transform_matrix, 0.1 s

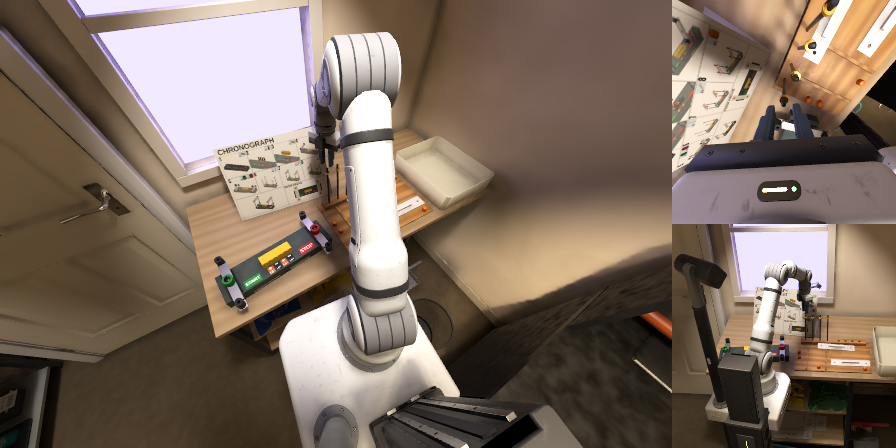R 623 -110 246, -2 0 -100, -80 -60 2, 24. Base. Head -23 54. Camera -9 121 776, 54 -23 -81, -39 -92 0
matrix: 0.597 -0.802 -0.019 0.623 -0.802 -0.597 0.000 -0.110 -0.011 0.016 -1.000 0.246; gripper: 0.024
base: 0.000 0.000 0.000
head: -0.400 0.939

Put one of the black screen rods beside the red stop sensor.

matrix: 0.597 -0.802 -0.032 0.622 -0.802 -0.597 -0.005 -0.110 -0.015 0.028 -0.999 0.232
